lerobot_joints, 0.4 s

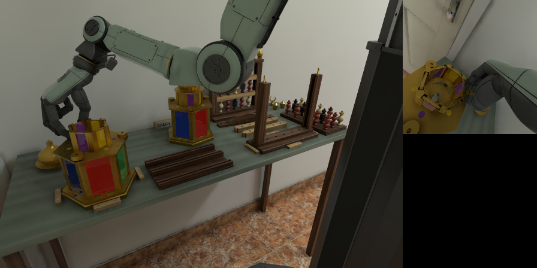R joints 18 17 88 31 -86 -56, 628 -60 152, -1 -1 -100, 75 66 -2, 12, tips 18 38 148, 31 68 149, 7 72 149, -14 52 67. Torso joints 753. Base. Camera 201 469 423, 14 -89 -43, -99 -15 -1
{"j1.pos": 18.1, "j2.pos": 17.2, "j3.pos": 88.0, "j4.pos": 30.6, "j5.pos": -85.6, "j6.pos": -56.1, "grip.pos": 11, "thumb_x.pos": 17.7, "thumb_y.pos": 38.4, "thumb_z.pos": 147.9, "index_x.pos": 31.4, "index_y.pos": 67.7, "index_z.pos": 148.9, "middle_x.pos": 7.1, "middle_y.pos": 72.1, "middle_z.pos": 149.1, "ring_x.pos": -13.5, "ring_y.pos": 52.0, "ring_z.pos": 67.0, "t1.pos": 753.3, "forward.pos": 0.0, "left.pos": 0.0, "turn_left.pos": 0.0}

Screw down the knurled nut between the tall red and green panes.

{"j1.pos": 18.0, "j2.pos": 17.2, "j3.pos": 88.0, "j4.pos": 30.4, "j5.pos": -85.4, "j6.pos": -55.8, "grip.pos": 0, "thumb_x.pos": 24.3, "thumb_y.pos": 55.7, "thumb_z.pos": 142.5, "index_x.pos": 28.5, "index_y.pos": 59.3, "index_z.pos": 145.6, "middle_x.pos": 7.0, "middle_y.pos": 64.5, "middle_z.pos": 146.1, "ring_x.pos": -13.5, "ring_y.pos": 52.1, "ring_z.pos": 66.9, "t1.pos": 753.3, "forward.pos": -0.1, "left.pos": 0.0, "turn_left.pos": 0.0}
